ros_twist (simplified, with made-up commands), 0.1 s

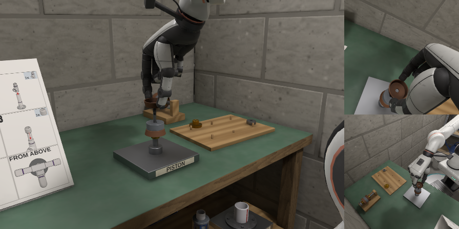R 604 78 927, -2 14 -99, 99 14 1, 29, tips 21 32 177, 22 100 178, 9 64 90, -15 60 79, -31 59 72. Base. Camera -91 280 1095, 90 -32 -28, -34 -94 -1

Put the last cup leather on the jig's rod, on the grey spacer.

twist: {linear: {x: -0.002, y: 0.000, z: -0.019}, angular: {x: 0.00, y: 0.00, z: 0.00}}
gripper: {position: 0.014}
thumb: {thumb_x: 0.000, thumb_y: 0.000, thumb_z: 0.000}
index: {index_x: 0.000, index_y: 0.000, index_z: 0.000}
middle: {middle_x: 0.000, middle_y: 0.000, middle_z: 0.000}
ring: {ring_x: 0.000, ring_y: 0.000, ring_z: 0.000}
little: {little_x: 0.000, little_y: 0.000, little_z: 0.000}
cmd_vel: {linear: {x: 0.000, y: 0.000}, angular: {z: 0.00}}
